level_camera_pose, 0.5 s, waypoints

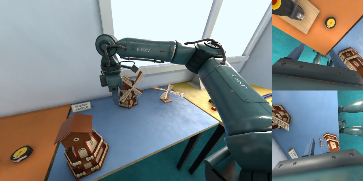R -86 229 318, 0 100 0, 37 0 -93, 21. L -469 278 101, 1 100 0, 73 -1 68, 87. Base. Camera 449, 0 50 87, 100 0 0
R478557329500600500537500407021 L383569275501600500573499568087 B500500500

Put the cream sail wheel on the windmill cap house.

R515566363500600500536500407016 L383570275
